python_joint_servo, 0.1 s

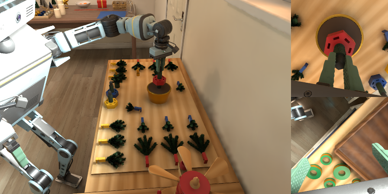R joints 152 63 -95 127 -65 99 -17, 382 -269 249, 0 1 -100, 99 -12 0, 110. L joints 139 48 -101 65 -81 97 -19, 611 418 204, -1 0 -100, -59 -81 0, 15. Torso joints 335. Base. Camera 853 -446 700, -28 74 -61, 94 35 0
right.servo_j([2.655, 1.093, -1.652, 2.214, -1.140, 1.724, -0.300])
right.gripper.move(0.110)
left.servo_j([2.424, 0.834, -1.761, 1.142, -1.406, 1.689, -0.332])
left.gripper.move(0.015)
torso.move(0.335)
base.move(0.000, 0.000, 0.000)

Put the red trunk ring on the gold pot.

right.servo_j([2.655, 1.092, -1.652, 2.212, -1.140, 1.724, -0.301])
left.servo_j([2.418, 0.829, -1.761, 1.130, -1.403, 1.691, -0.338])
left.gripper.move(0.028)
